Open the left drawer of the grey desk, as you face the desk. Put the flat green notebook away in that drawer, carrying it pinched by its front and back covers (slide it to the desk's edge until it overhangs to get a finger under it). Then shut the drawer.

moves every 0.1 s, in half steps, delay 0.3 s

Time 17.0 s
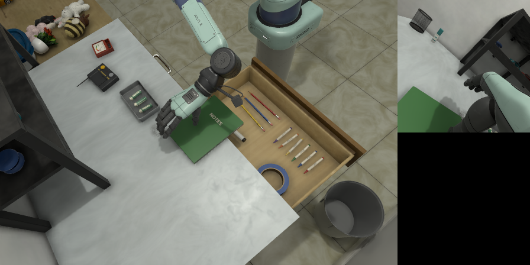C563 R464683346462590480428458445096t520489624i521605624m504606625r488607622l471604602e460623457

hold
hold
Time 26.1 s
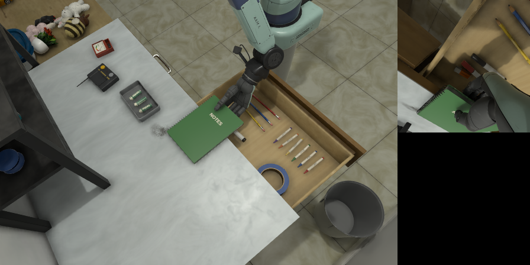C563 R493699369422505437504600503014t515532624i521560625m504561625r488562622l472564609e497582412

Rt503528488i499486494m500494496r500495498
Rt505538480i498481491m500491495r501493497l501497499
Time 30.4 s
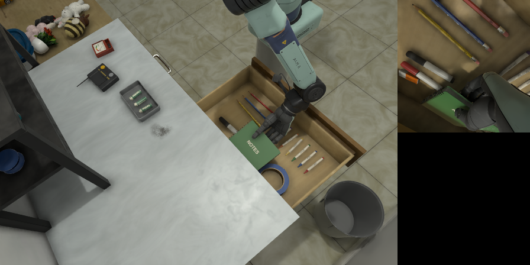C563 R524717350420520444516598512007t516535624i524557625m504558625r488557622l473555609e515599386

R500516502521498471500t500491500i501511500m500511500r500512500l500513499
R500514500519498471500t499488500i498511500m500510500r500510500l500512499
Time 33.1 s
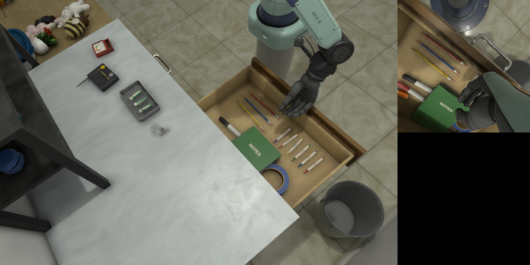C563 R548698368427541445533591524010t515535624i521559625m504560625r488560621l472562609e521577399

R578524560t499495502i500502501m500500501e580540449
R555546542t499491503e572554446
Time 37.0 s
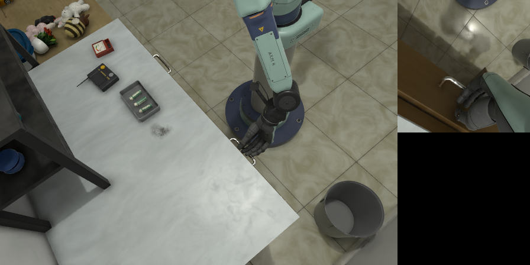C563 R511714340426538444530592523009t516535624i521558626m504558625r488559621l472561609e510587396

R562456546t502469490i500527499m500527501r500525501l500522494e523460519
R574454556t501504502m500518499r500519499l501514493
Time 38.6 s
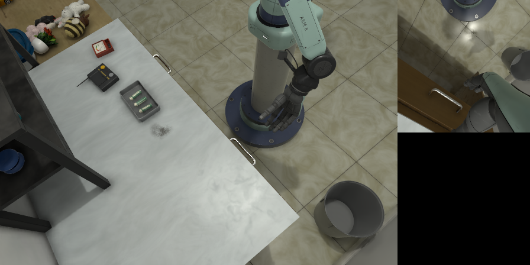C563 R532699355426537444530593523096t515487623i521605625m504606625r488606622l472604603e520573403

hold
hold
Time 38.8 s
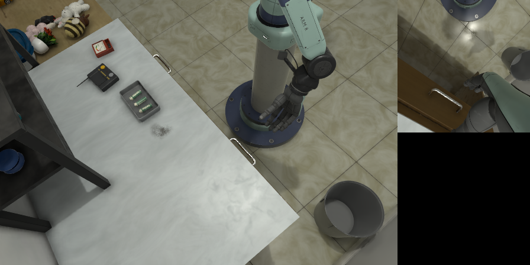C563 R532699355426537444530593523096t515487623i521605625m504606625r488606622l472604603e520573403

hold
hold
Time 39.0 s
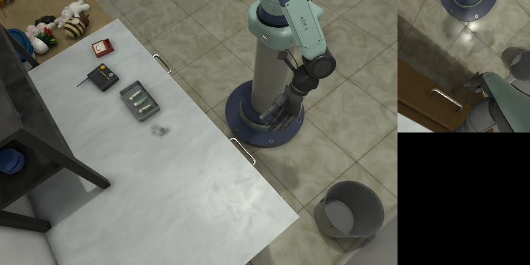C563 R532699355426537444530593523096t515487623i521605625m504606625r488606622l472604603e520573403

done
